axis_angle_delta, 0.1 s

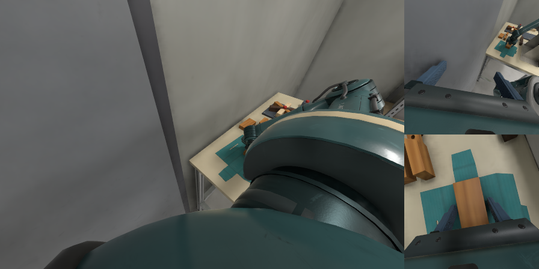R 253 -589 24, -3 -49 -87, -100 6 0, 71. L 331 250 399, 44 -77 -47, -89 -44 -12, 110. Base. Head -42 44. Camera 90 -55 604, 54 -48 -70, -67 -74 0

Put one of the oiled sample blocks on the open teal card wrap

right position: 0.5 -0.6 1.8; rotation: -0.82 -0.04 0.58 0.9; gripper: 6.7
left position: 0.0 0.0 0.0
base: 0.0 0.0 0.0
